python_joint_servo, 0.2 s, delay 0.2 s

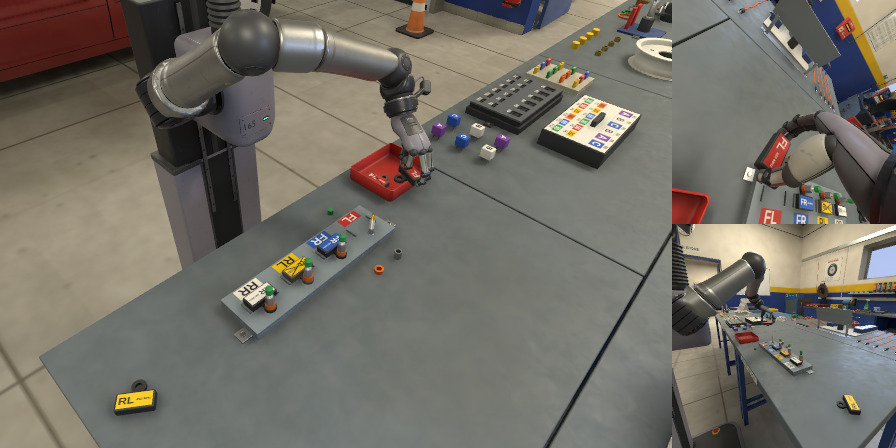R joints 128 -1 67 96 92 78 -69, 461 119 983, 0 0 -100, 94 -34 0, 52, tips 12 6 105, 20 70 105, 6 70 105, -9 36 47. Torso joints 714. Base. Camera 852 -548 1524, -49 55 -68, 72 69 4
arm.servo_j([2.242, -0.010, 1.165, 1.667, 1.612, 1.366, -1.200])
arm.gripper.move(0.052)
arm.move_thumb(0.012, 0.006, 0.105)
arm.move_index(0.020, 0.070, 0.105)
arm.move_middle(0.006, 0.070, 0.105)
arm.move_ring(-0.009, 0.036, 0.047)
torso.move(0.714)
base.move(0.000, 0.000, 0.000)

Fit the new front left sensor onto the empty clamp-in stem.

arm.servo_j([2.186, -0.213, 1.095, 1.291, 1.993, 1.791, -0.602])
arm.gripper.move(0.037)
arm.move_thumb(0.013, 0.017, 0.105)
arm.move_index(0.020, 0.065, 0.105)
arm.move_middle(0.005, 0.065, 0.104)
arm.move_ring(-0.009, 0.035, 0.048)
